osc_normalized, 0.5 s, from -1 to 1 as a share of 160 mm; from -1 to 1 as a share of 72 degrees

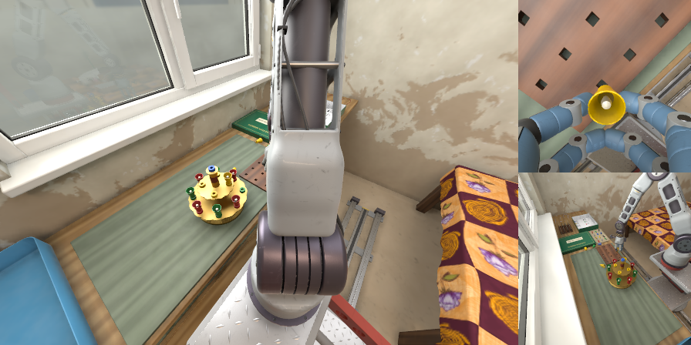R 522 -345 84, 0 0 -100, -73 -68 1, 18, tips 18 -15 146, 18 19 146, -18 5 141, -18 -4 141. Base. Head -53 45. Camera 252 125 623, 43 -56 -71, -80 -60 0

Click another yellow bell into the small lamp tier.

[0.084, 0.384, 0.637, -0.028, -0.044, -0.317, 0.95, 0.000, 0.000, 0.000, 0.000, 0.000, 0.000, 0.000, 0.000, 0.000, 0.000, 0.000, 0.000, 0.000, 0.000, 0.000, 0.000, 0.000]
